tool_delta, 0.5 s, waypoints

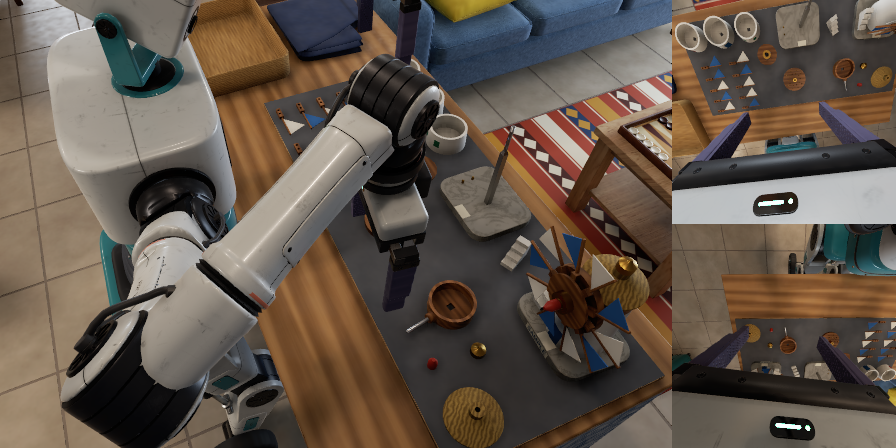R 47 551 377, 0 100 9, -25 -8 96, 128. L 73 523 768, 0 100 0, 38 0 -92, 128. Base. Camera 1770, -1 79 61, 100 1 0

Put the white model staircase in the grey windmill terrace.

R494483518477499531500 L500500500
